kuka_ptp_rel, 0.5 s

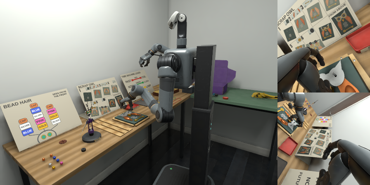R joints 0 73 21 132 93 -68 -37, 496 -293 1156, 41 -8 -91, 37 93 9, 14, tips 18 25 107, 26 68 109, 6 43 75, -13 40 66. L joints -6 17 -41 119 -19 -73 47, 459 92 860, 7 -1 -100, -100 -4 -7, 25, tips 18 -17 108, 26 -72 109, 6 -43 75, -13 -40 67. Torso joints 710. Base. Camera -272 1169 1378, 47 -84 -28, -88 -48 -4

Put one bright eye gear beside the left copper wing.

R: PTP_REL {A1 0.00, A2 0.05, A3 0.14, A4 0.17, A5 0.02, A6 -0.06, A7 0.18}
R: GRIP(14.7)
L: PTP_REL {A1 8.18, A2 -4.15, A3 -15.09, A4 -1.82, A5 -1.62, A6 -7.12, A7 2.14}
L: GRIP(28.7)
L: SET_thumb({thumb_x -1.3, thumb_y 3.5, thumb_z -0.1})
L: SET_index({index_x 0.5, index_y -5.1, index_z 0.1})
